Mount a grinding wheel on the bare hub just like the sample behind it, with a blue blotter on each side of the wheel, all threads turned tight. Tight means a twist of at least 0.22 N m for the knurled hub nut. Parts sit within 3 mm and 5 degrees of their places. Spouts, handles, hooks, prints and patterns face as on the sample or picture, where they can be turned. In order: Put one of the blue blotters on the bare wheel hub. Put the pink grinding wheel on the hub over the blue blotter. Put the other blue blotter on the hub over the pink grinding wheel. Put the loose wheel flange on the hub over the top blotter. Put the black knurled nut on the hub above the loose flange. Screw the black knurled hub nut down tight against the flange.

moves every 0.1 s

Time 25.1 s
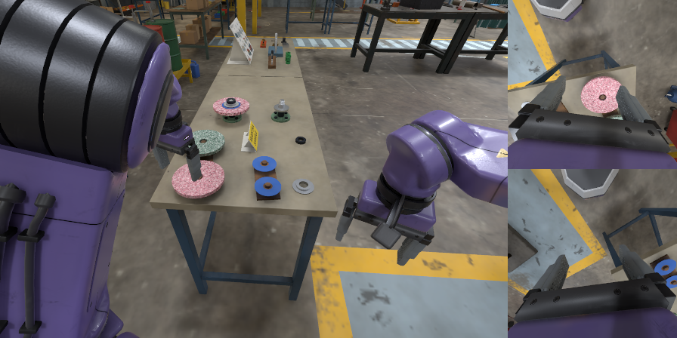C541 R553596306500600500410500544094e603530239 L453599360500600500410500544094e475513285 E527541

hold
B503500497
B509500489
B519500477
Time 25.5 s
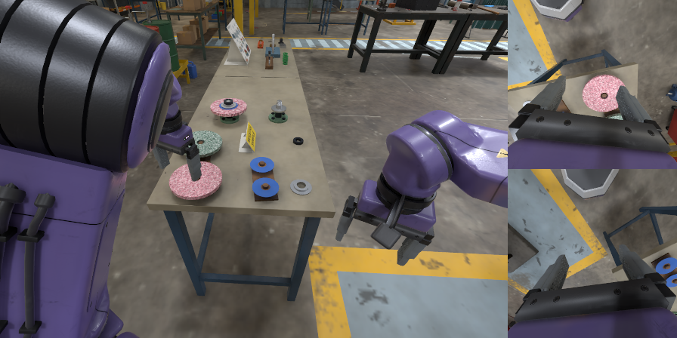C541 R554596307500600500410500544094e603530240 L453598361500600500410500544094e475514285 E527541

L503501502 B530499465
B540498454
R504502502 B548498445
L503500502 B555497438
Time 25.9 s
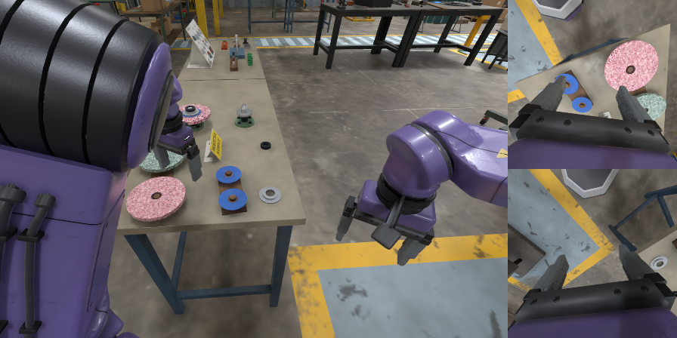C541 R554596306500600500410500544094e602530239 L453599360500600500410500544094e472513282 E527541

B561496430
B566495423
L503500500 B569495421
B571495419
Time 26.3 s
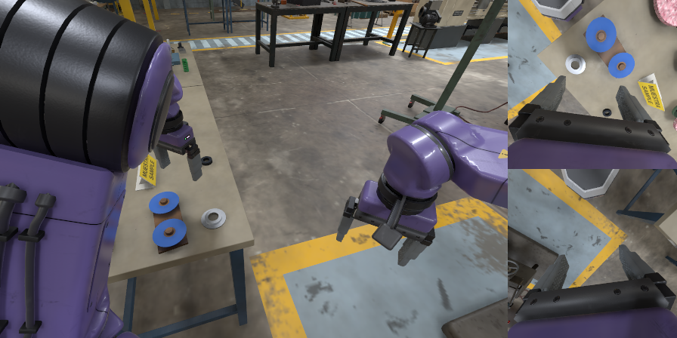C541 R554596306500600500410500544094e601530239 L454599360500600500410500544094e472513281 E527541

L502500500 B572494418
B572494417
B570495421
B566495427
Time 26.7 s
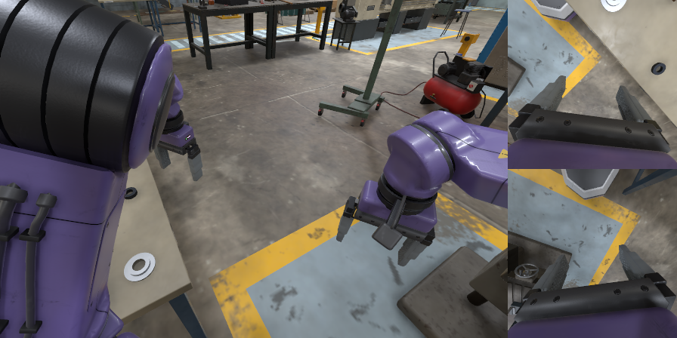C541 R554596306500600500410500544094e601530238 L454599360500600500410500544094e472514281 E527541

B560496431
L499499498 B554496438
B547497448
B538498457
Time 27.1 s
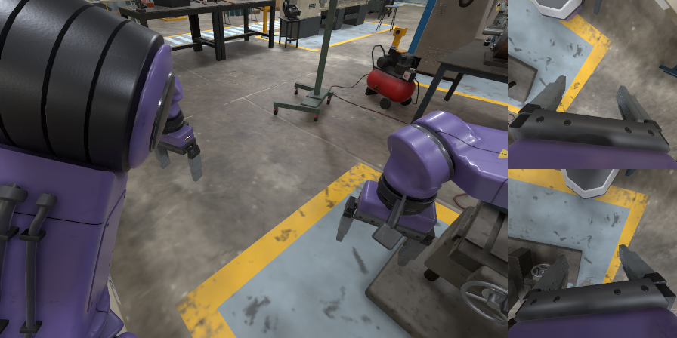C541 R554596306500600500410500544094e602530239 L453599360500600500410500544094e473514282 E527541

L498499498 B529498468
B519499479
R497498498 B509499491
L496499497 B504499501
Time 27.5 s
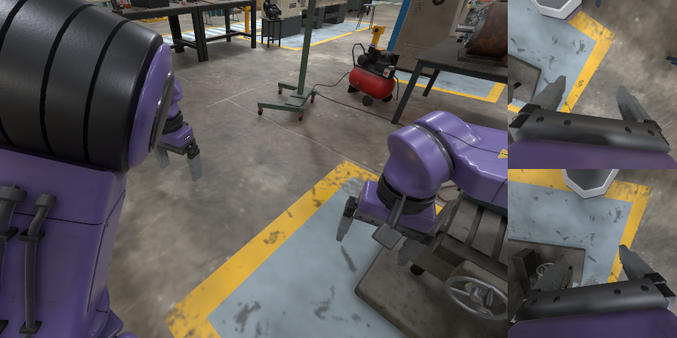C541 R553596306500600500410500544094e603530239 L453599360500600500410500544094e474513284 E527541

B506499507
B512499515
B518499525
R502502504 B523500535
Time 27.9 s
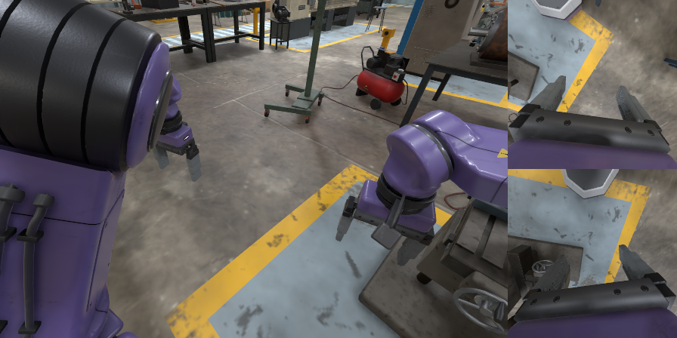C541 R553596306500600500410500544094e603530238 L453598360500600500410500544094e475513285 E527541

R500501503 B529500545
L498500500 B534501553
L498500500 B539502561
B543502568
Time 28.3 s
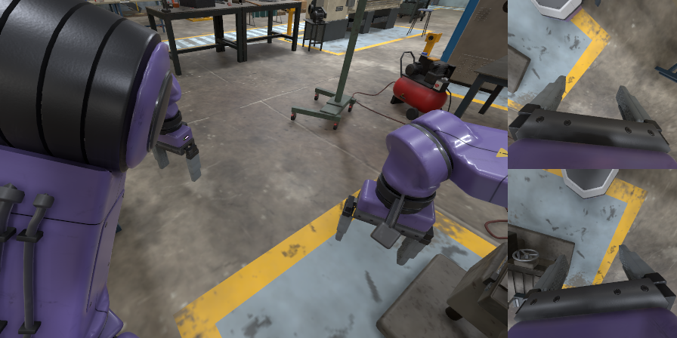C541 R553596307500600500410500544094e602530236 L453598360500600500410500544094e475513284 E527541

R499501502 B547503572
L499501501 B551504578
B555505583
B558505584
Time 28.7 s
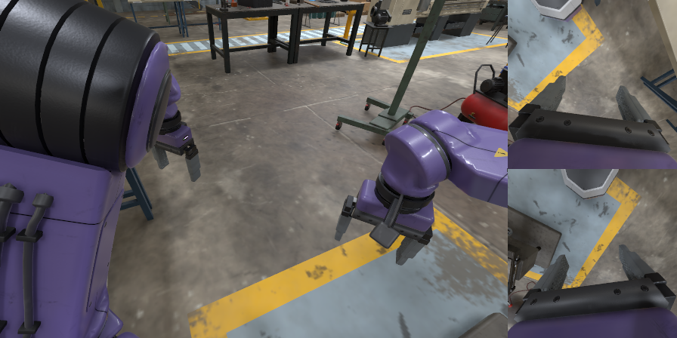C541 R553596307500600500410500544094e602530234 L452599360500600500410500544094e475513283 E527541

B560505586
B561506589
B563507591
B564507590
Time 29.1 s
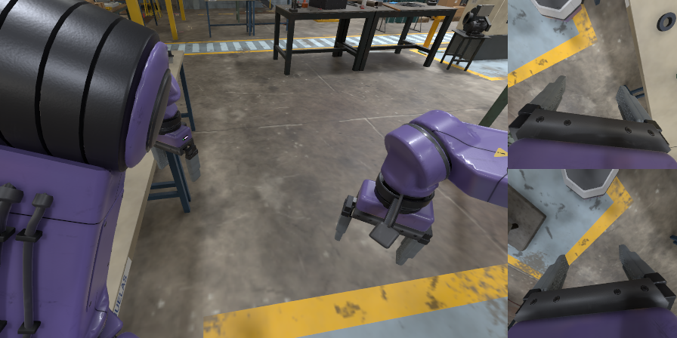C541 R553596307500600500410500544094e601530234 L452598360500600500410500544094e475513283 E527541

B564507587
B563506586
B562506585
B561506583
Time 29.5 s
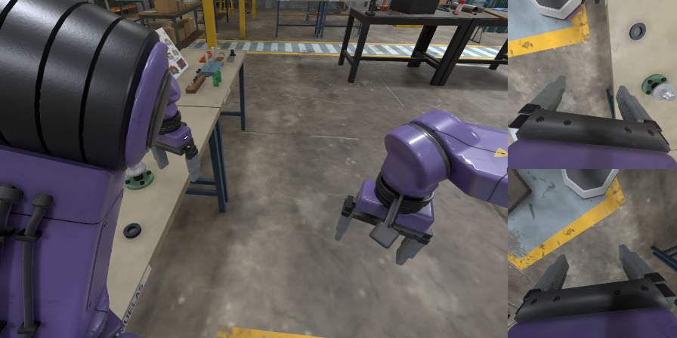C541 R553596307500600500410500544094e601530234 L452599360500600500410500544094e475513283 E527541

B559506581
B557505576
B554505571
B551505567
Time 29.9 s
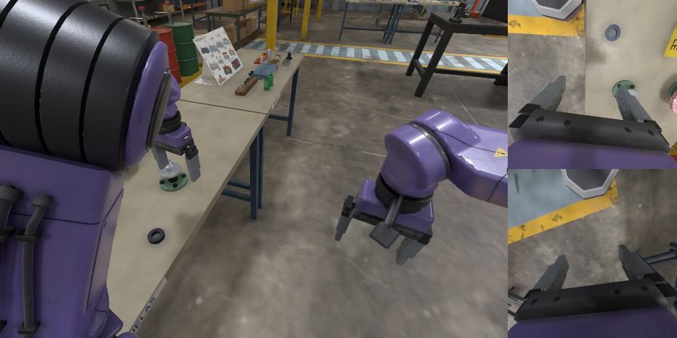C541 R553596306500600500410500544094e602530234 L452599360500600500410500544094e475513283 E527541

B547504563
B542504556
B538503550
R500499498 L500499499 B533503542
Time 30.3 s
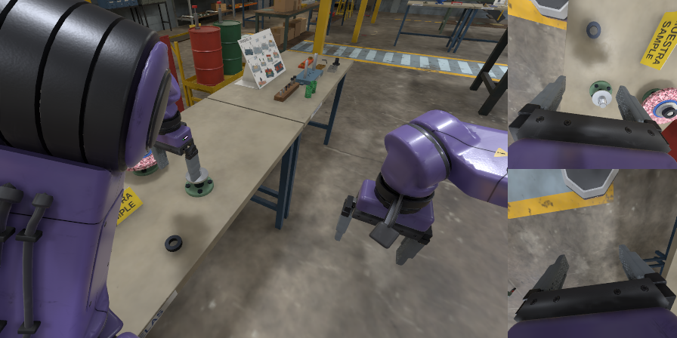C541 R553596306500600500410500544094e602530236 L453599360500600500410500544094e475513283 E527541

B528502534
B522502526
L501499499 B517502518
B512501512
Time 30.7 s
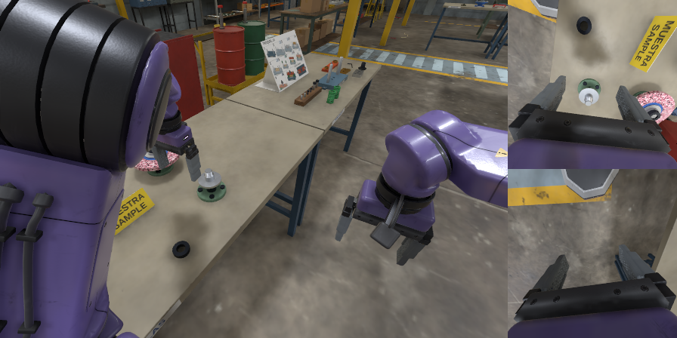C541 R553596306500600500410500544094e603530238 L453599360500600500410500544094e475513284 E527541

R501499498 L501499499 B506501506
B502501504
B499501509
B499501519
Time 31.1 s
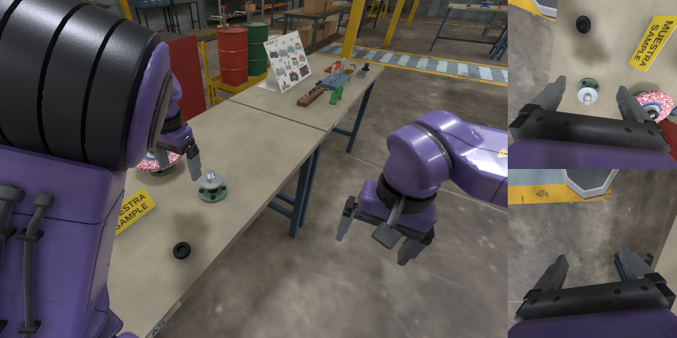C541 R553596306500600500410500544094e603530239 L453598360500600500410500544094e475513285 E527541

R499500500 B500501529
R498500502 L498501500 B500501537
R498501502 L498501501 B500501543
B500501550
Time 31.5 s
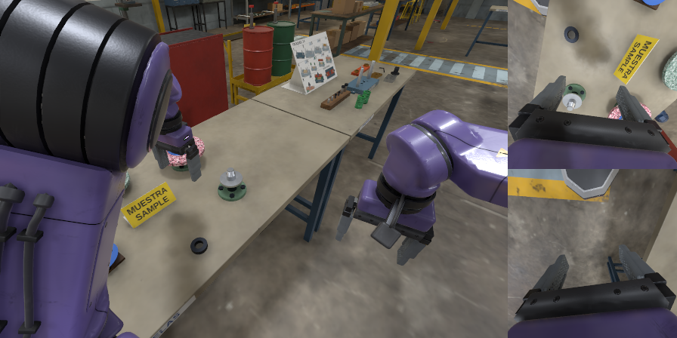C541 R553596306500600500410500544094e603530237 L453599360500600500410500544094e476513285 E527541

L499499499 B500501557
R499499500 B500501562
B499501568
L499500500 B499501573
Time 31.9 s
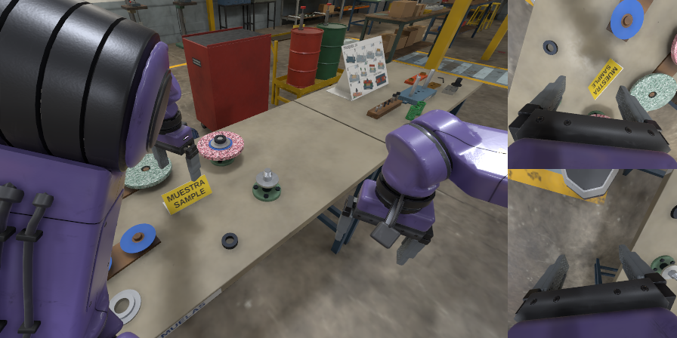C541 R553596307500600500410500544094e603530237 L453599360500600500410500544094e476513285 E527541

R499500500 B499501578
B500501582
L499500499 B500501585
B499502586
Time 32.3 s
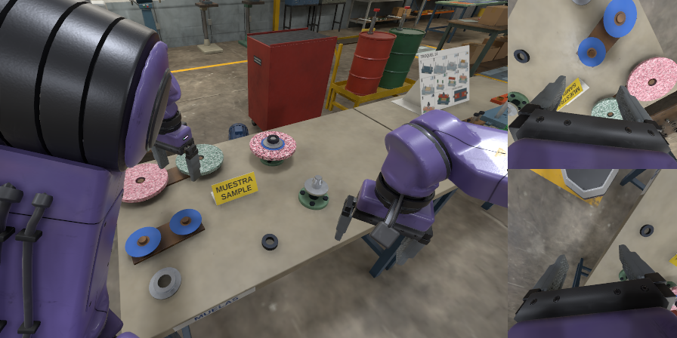C541 R553596307500600500410500544094e603530236 L453599360500600500410500544094e477513285 E527541

B499502587
B499502587
B499502587
B499502585
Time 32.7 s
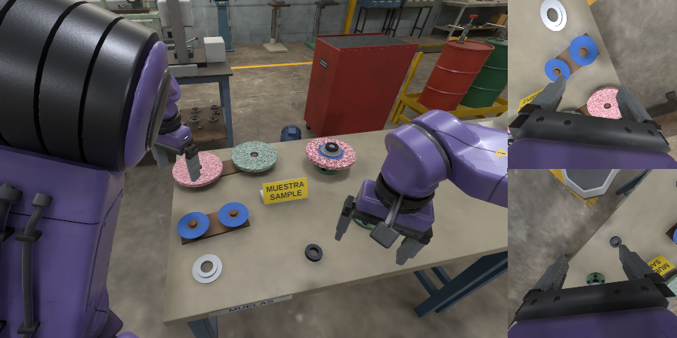C541 R553596307500600500410500544094e603530236 L453599360500600500410500544094e477513285 E527541

B499502584
B499502580
B498502575
B498502570
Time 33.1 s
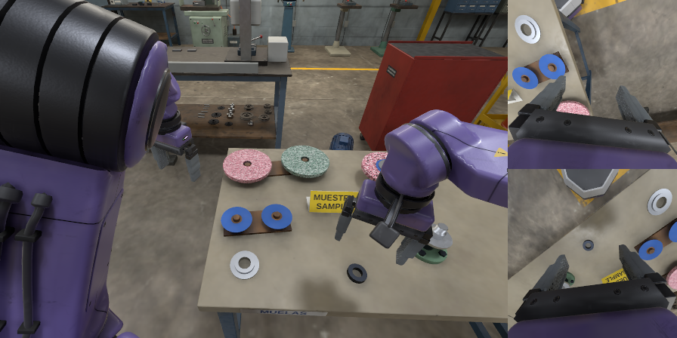C541 R553596306500600500410500544094e603530237 L453599360500600500410500544094e476513285 E527541

B498502566
B498502560
B498503553
L501500500 B498503546
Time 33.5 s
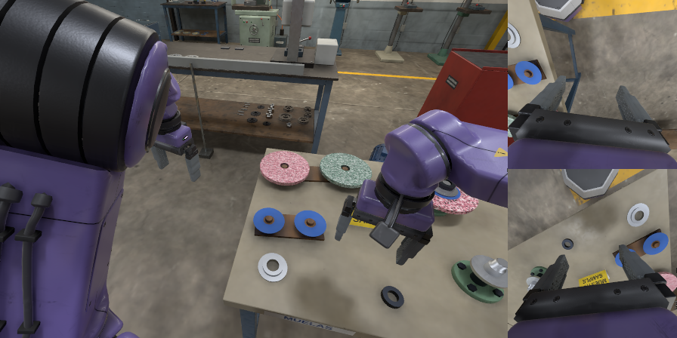C541 R553596307500600500410500544094e603530238 L453599360500600500410500544094e476513285 E527541

R501500499 B498503538
B498503529
B498503522
L501499500 B498503514
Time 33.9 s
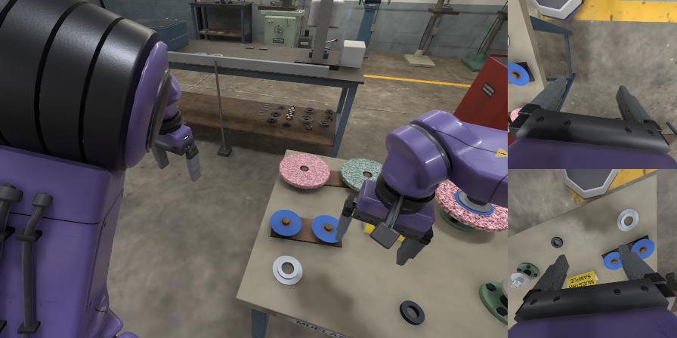C541 R553596306500600500410500544094e603530239 L453599360500600500410500544094e475513285 E527541

R501500499 L502500500
hold
hold
hold
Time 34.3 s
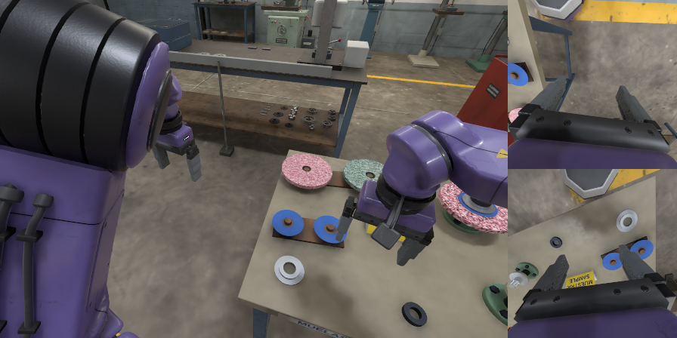C541 R553596306500600500410500544094e603530240 L453599360500600500410500544094e475513285 E527541

hold
hold
B500500500 E496501
E477506
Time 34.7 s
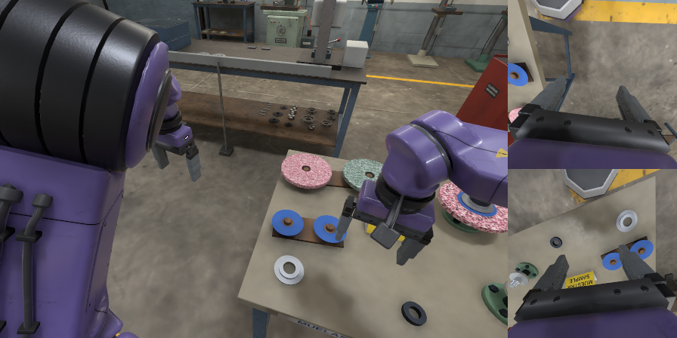C541 R553596307500600500410500544094e603530240 L452599360500600500410500544094e474513285 E526541

E446514
E411523
E385529
E374532
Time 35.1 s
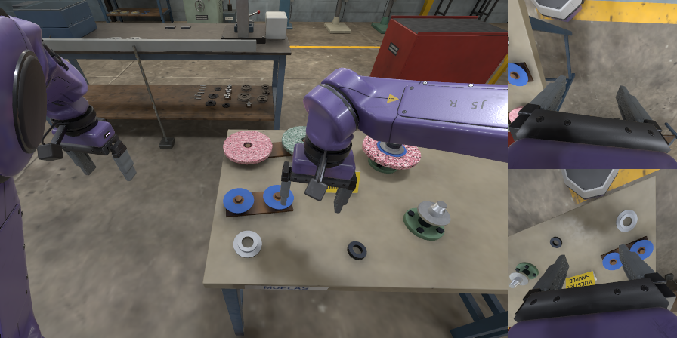C546 R523594321500600500400500510094e593528276 L410597336500600500401500510094e457511273 E506546

E381530
E406524
E442515
hold
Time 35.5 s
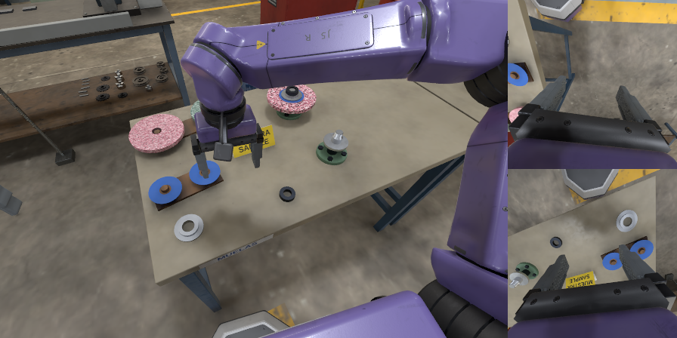C552 R488592323500600500404500472094e569526308 L377595296500600500404500472094e444510255 E484552

hold
hold
hold
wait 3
Re502509507
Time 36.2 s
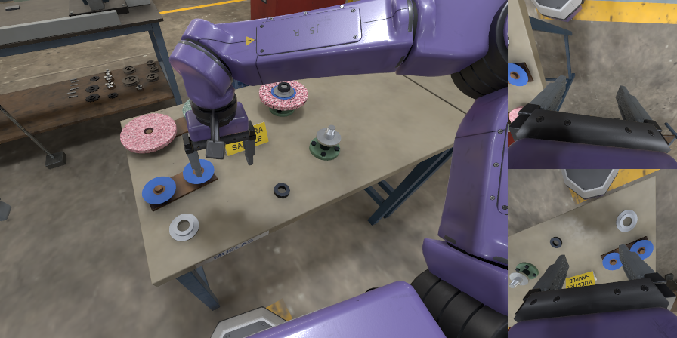C552 R486592323500600500405500470094e568526309 L376595293500600500404500470094e443509254 E483552

Re504518514
Re505525518
R498502501e502526518
R491507504e493521515
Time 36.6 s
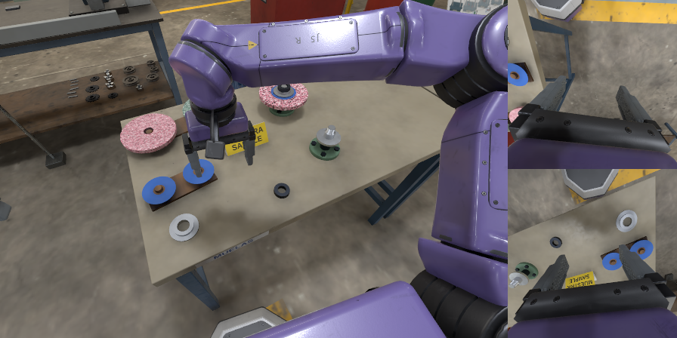C552 R485592323500600500405500470094e569532314 L376595293500600500404500470094e443509253 E483552

R482514507
R470524512500499500500
R460531516500498500500
R453536519
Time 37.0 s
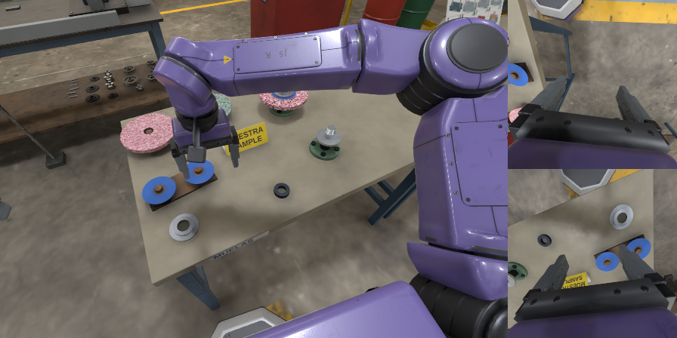C552 R476600327500600500405500469094e561537318 L376595293500600500404500470094e443509254 E483552

R450538520500498500500
R448538521501498500500
R447536521501498500500
R446534521501498501500
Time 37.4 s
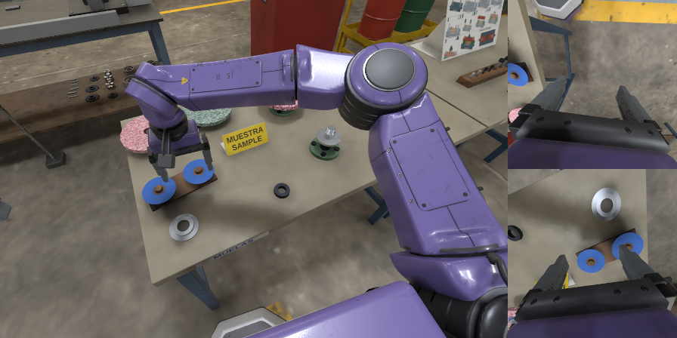C552 R459612334501600499405501467094e543545319 L376595293500600500404500470094e443509254 E483552

R445532521501498501500
R444531522501498501500
R445530522501498501500
R450532520501498501500
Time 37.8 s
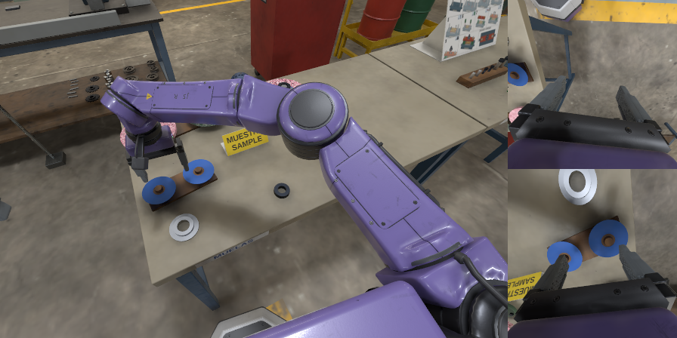C552 R441622341501600499406501466094e522556315 L376595293500600500404500470094e443509253 E483552

R459533516501498501500
R473532509501498501500e458546471
R486527505e478541483 Le501500500
R496518503e493528494
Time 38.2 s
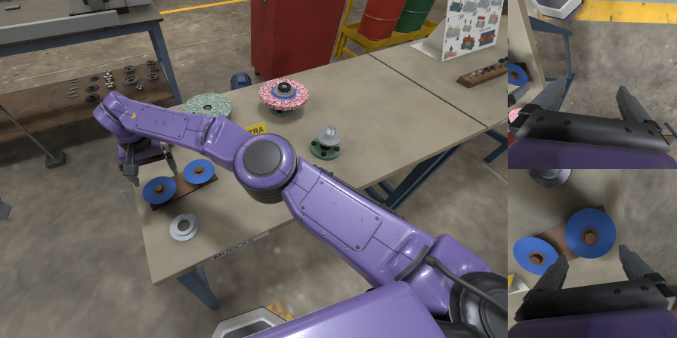C552 R433632344500600499407500464094e507571305 L376595293500600500404500470094e444509254 E483552

Re499513500
hold
hold
hold
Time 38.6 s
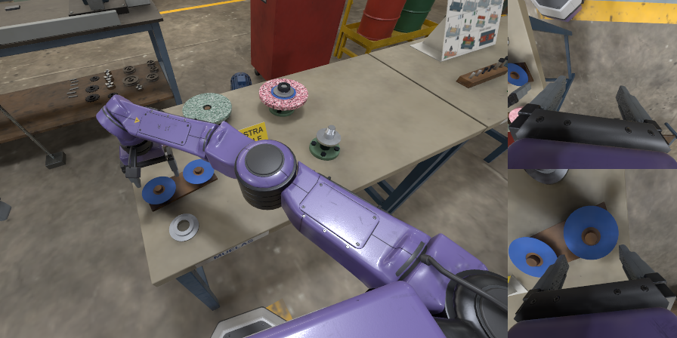C552 R432633344500600500407500464094e506574304 L376595293500600500404500470094e443510254 E483552

hold
hold
R499507498e500509498
R499514495e500514501
R500515489e510515509
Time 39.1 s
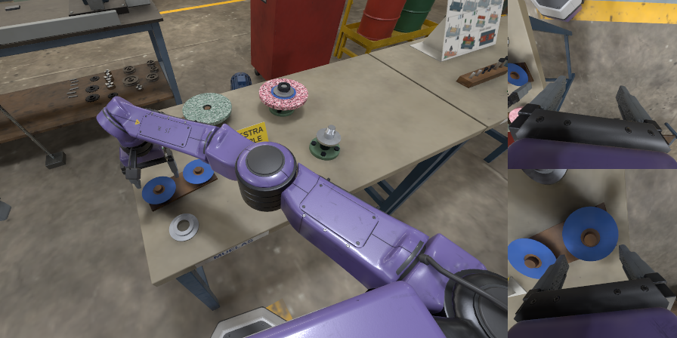C552 R432635344500600500407500464094e506576304 L376595293500600500404500470094e443509254 E483552

R504510484
R507505481
R509501480
R507500485
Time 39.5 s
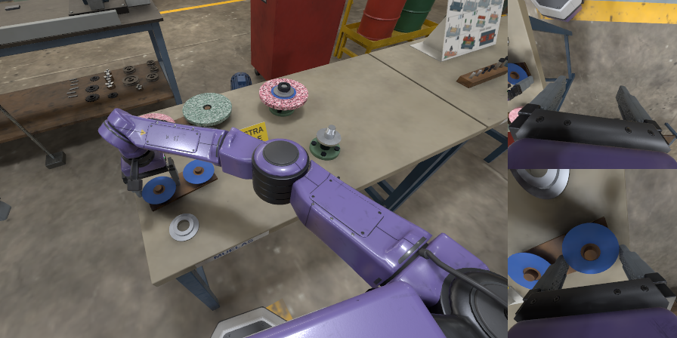C552 R434638338500600500407500464094e513578310 L376595293500600500404500470094e443509254 E483552

hold
hold
hold
hold
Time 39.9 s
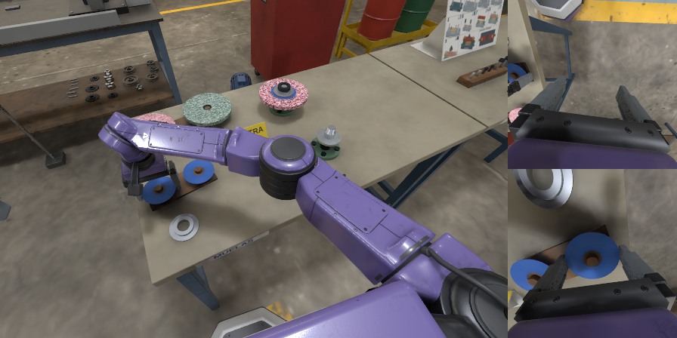C552 R435638336500600500407500464094e515578312 L376595293500600500404500470094e444509254 E483552

R500500500500500500491
hold
hold
hold
R500500499500500500492
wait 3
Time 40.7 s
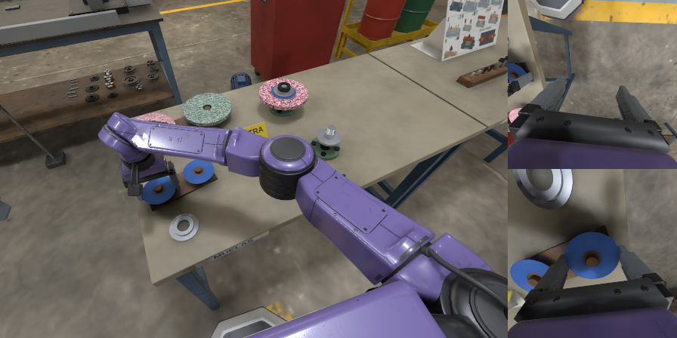C552 R434638336500600500407500464091e515578312 L376595293500600500404500470094e443510254 E483552

R502490501500501500500 L502503506502499497500
R506479503500503500500 L505506513504497494500
R514464506500507500500 L508511522508495490500
R524456509500510500500 L510515529511493487500
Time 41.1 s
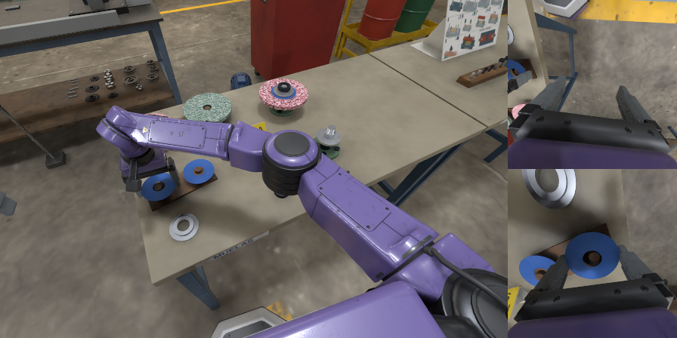C552 R436632337500600501406500466091e517576314 L377596297505600504405506468094e440510254 E483552

R533452511499513500500 L512517535513492484500
R541454514499515500500 L513517538513491483500
R550462517499517499500 L513517539514491482500
R558473520499517499500 L513517539514491482500
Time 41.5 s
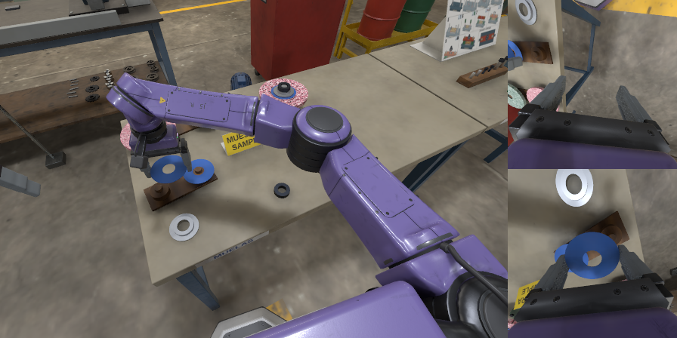C552 R448618341500600500402500482091e530568321 L381602308522596519412528462094e429511254 E483552

R564484522500517499500e560497518 L513517539514491482500e464511503
R567493524500517500500 L512516539514491483500e466513504
R569498524500517500500 L513515539514491483500e466515504
R569500525499517500500 L512514540514491483460e465517503
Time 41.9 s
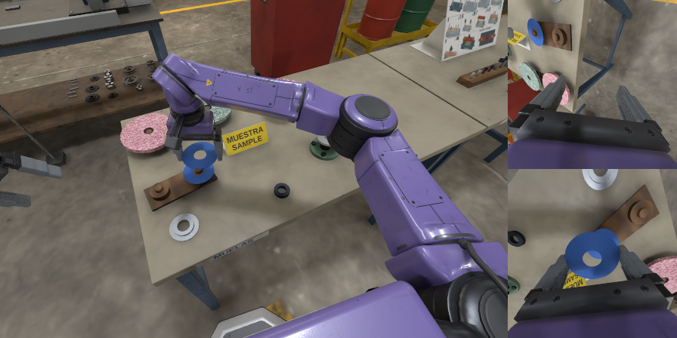C552 R469614349499600501400499501091e550568326 L385608321537585536424550460094e417515255 E483552

R569500524499517499500 L512513539514491482460e465519502
R569500524499517499500 L511513539514491482478
R570501524500517499500 L511512539514491482500
R570501524500516499500 L510511540514491483500
